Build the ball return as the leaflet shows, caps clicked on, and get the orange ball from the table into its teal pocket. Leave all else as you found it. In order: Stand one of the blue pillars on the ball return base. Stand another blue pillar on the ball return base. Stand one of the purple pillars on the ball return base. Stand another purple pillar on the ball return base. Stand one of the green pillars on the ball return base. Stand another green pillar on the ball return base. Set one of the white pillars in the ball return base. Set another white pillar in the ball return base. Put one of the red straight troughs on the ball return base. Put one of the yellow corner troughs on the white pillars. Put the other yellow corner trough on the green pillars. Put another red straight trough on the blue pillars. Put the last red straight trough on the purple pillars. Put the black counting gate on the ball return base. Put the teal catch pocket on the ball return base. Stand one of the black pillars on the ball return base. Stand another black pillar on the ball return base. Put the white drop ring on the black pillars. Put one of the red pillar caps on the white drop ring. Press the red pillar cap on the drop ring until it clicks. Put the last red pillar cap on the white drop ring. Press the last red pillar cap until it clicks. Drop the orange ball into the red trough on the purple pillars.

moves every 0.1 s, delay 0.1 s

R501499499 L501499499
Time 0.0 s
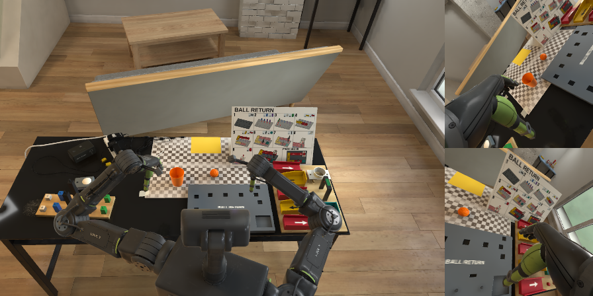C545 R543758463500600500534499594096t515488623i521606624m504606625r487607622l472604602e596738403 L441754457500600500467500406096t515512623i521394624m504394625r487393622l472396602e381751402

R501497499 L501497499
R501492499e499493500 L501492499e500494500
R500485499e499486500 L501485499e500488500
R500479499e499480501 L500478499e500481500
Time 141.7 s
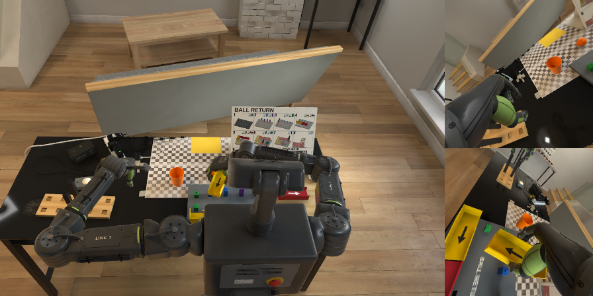C545 R501773471499600500403499523046t515515624i524576625m506576625r490543556l478542551e599724448 L420755455500600500506500400019t515477624i515430625m507457574r490460566l478461559e397708358

R454512482500481502500e451510498
R472520488501488501500
R489522494501494501500
R499517498
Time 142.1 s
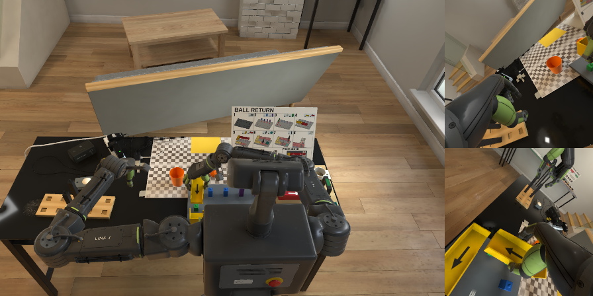C545 R481777464498600500400498495046t515515624i524576625m506576625r490543556l478542551e580727448 L420755455500600500506500400019t515477624i515430625m507457574r490460566l478461559e397708358

R501509499
R501503499
hold
hold
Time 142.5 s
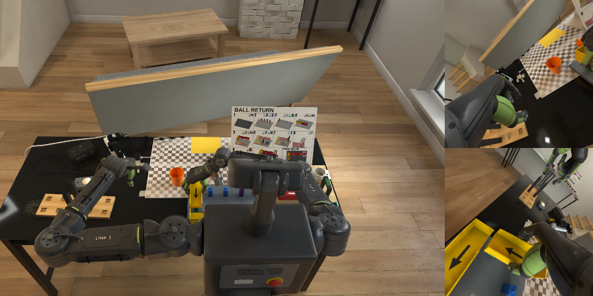C545 R481783464498600500400498494046t515515624i524576625m506576625r490543556l478542551e579730447 L420754455500600500506500400019t515477624i515430625m507457574r490460566l478461559e397708358

hold
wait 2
R501498500
hold
R501498499
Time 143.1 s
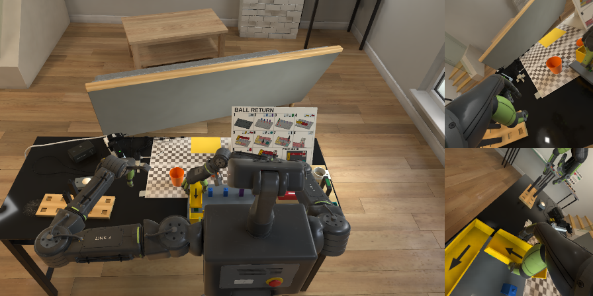C545 R481783464498600500400498494046t515515624i524576625m506576625r490543556l478542551e579730447 L420755455500600500506500400019t515477624i515430625m507457574r490460566l478461559e397708358

hold
hold
hold
R502504497502500499500
R502510496503500499500
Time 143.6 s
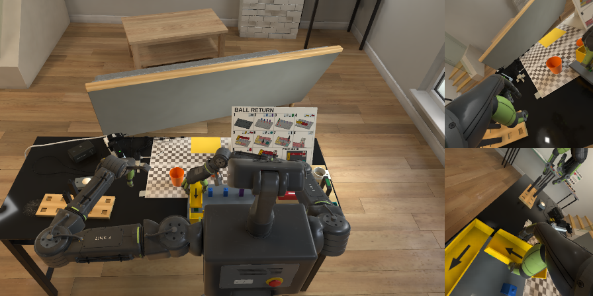C545 R481783464498600501400498494046t515515624i524576625m506576625r490543556l478542551e579730447 L420755455500600500506500400019t515477624i515430625m507457574r490460566l478461559e397708358

R502510496503500499500
R502506496502500499500
R501503498
R501502499
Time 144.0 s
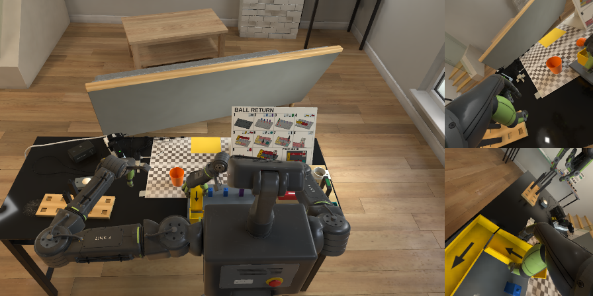C545 R481787462500600504400500494046t515515624i524576625m506576625r490543556l478542551e579731447 L420755455500600500506500400019t515477624i515430625m507457574r490460566l478461559e397708358

R501502499
R501502499
R501502499
R501502499
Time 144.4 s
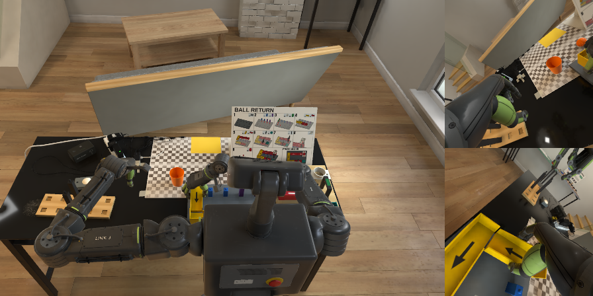C545 R481788462500600504400500494046t515515624i524576625m506576625r490543556l478542551e579732447 L420755455500600500506500400019t515477624i515430625m507457574r490460566l478461559e397708358

R501502499
R501502499
R500501499
hold
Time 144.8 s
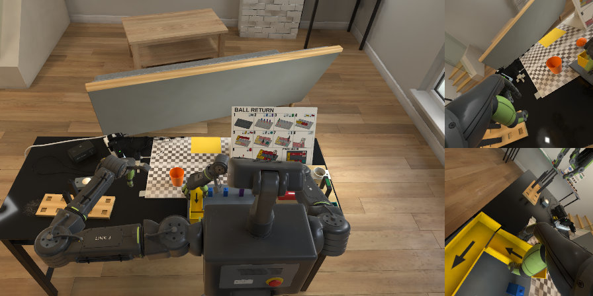C545 R481790462500600504400500494046t515515624i524576625m506576625r490543556l478542551e579733446 L420755455500600500506500400019t515477624i515430625m507457574r490460566l478461559e397708358

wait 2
Rt501517497i499491499m500492498
Rt500499500i500499500m500499500
Rt500498500i500502500m500502500
Rt500496500i500504500m500504500
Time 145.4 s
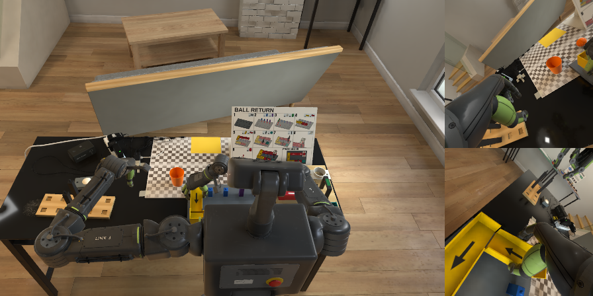C545 R481790462500600504400500494049t515513624i523577626m506577625r490543556l478542551e578733446 L420755455500600500506500400019t515477624i515430625m507457574r490460566l478461559e397708358

Rt500492500i500509500m500509500r500499502l500499501
Rt500494500r500496503l501497503
Rt500497500i500504500m500504500r500499505l500498505
Rt500501500r500499503
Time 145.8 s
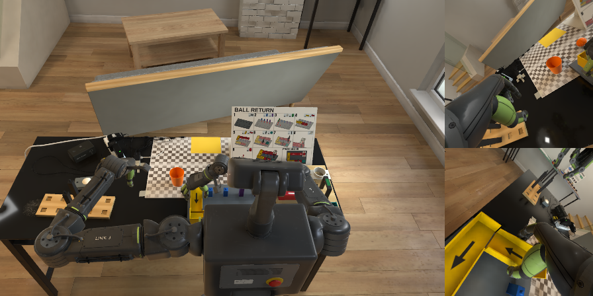C545 R481790462500600504400500494064t515507624i524585626m506585625r490541558l479539553e578733446 L420755455500600500506500400019t515477624i515430625m507457574r490460566l478461559e397708358

R501492499r500501505l500500502
R501479499r500499505l501500502
R503468500t500501500r500499505
R507463501500498500500r500500502
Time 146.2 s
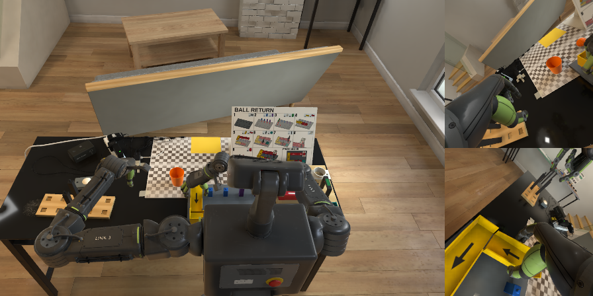C545 R481785462500600504400500494062t515508624i524585626m506585625r490541564l479539557e579731447 L420755455500600500506500400019t515477624i515430625m507457574r490460566l478461559e397708358

R522470503500491500500r500500501l500500502e516484506
R543484508499482500500
R559498511498476500500l500500502
R566504511498473500500
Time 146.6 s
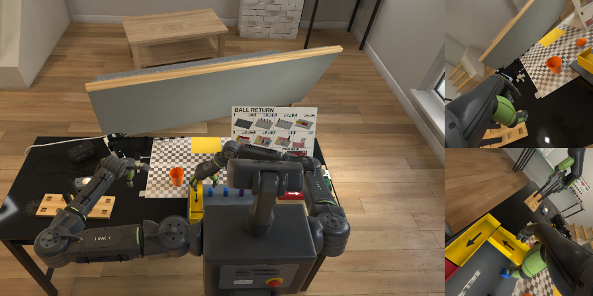C545 R494775465499600504403500477062t515508624i524585626m506585625r490540566l479539559e587726449 L420755455500600500506500400019t515477624i515430625m507457574r490460566l478461559e397708358

R567506512498472500500
R567506512498472500500e528501495
R567506512499472500500e524498496
R567506512499472500500e520497496
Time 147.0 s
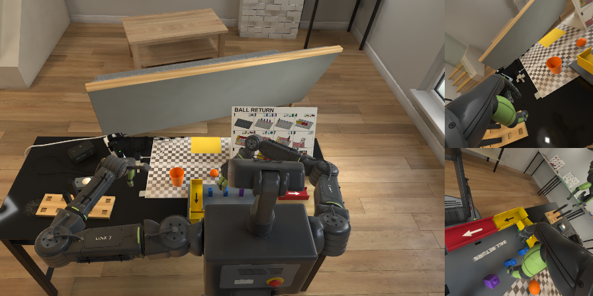C545 R522778470498600503420500440062t515508624i524585626m506585625r490540566l479539559e602729446 L420754455500600500506500400019t515477624i515430625m507457574r490460566l478461559e397708358

R567507512498472499500e516496496
R568507512498472499500e512495498
R568507512499473499500e512495498
R567507512499473499500e510494498
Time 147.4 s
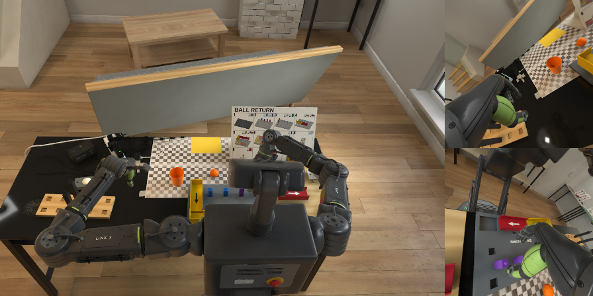C545 R550781475498600501450500413062t515508624i524585626m506585625r490540566l479539559e610727444 L420755455500600500506500400019t515477624i515430625m507457574r490460566l478461559e397708357

R566506512500473499500e508493500
R566506512500473499500e509487500
R560508511500475499500e507489500
R550510509500479498500e503494501
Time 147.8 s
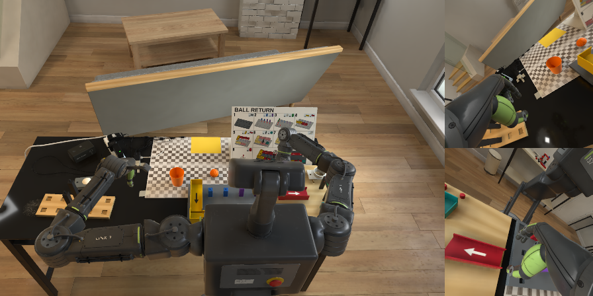C545 R578784480498600501487500401062t515508624i524585626m506585625r490540566l479539559e615723443 L420755455500600500506500400019t515477624i515430625m507457574r490460566l478461559e397708357

R535514506500486498500
R521519503500492499500
R510518500
hold
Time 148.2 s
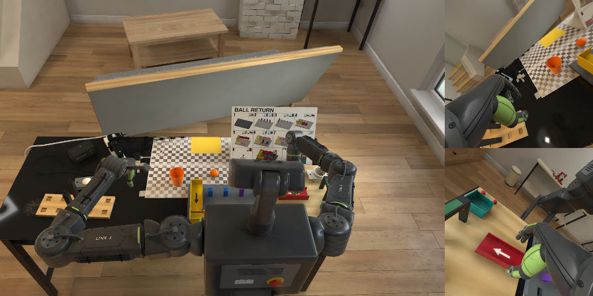C545 R591791482499600500505500400062t515508624i524585626m506585625r490540566l479539559e616723443 L420755455500600500506500400019t515477624i515430625m507457574r490460566l478461559e397708357

hold
hold
R501500499
R503505499
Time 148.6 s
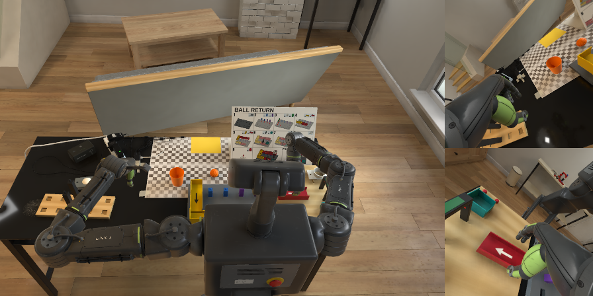C545 R591792482500600500506500400062t515508624i524585626m506585625r490540566l479539559e616724443 L420755455500600500506500400019t515477624i515430625m507457574r490460566l478461559e397708357

R505514498
R505521498
R503522499
R501516499t500505500i500496500m500495500
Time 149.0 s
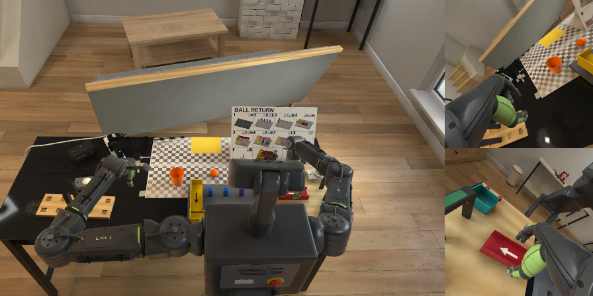C545 R592799482500600500506500400062t515508624i524585626m506585625r490540566l479539559e615727443 L420755455500600500506500400019t515477624i515430625m507457574r490460566l478461559e397708357

R501507499
Rt500505500i500496500m500495500
Rt500504500i500495500m500495500
Rt500504500i500495500m500495500
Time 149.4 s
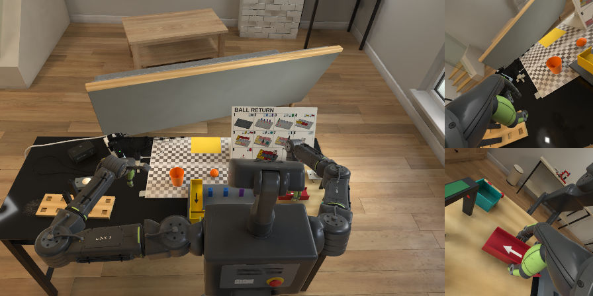C545 R592802482500600500506500400053t515513624i523581626m506580625r490540566l479539559e613729443 L420755455500600500506500400019t515477624i515430625m507457574r490460566l478461559e397708357

Rt500499500i500495500m500495500
Rt501500500i500499500m500499500
Rt501513498i500495499m500495498r500500499l500500499
Rt502526495i499490498m500491497r500500497l501500497
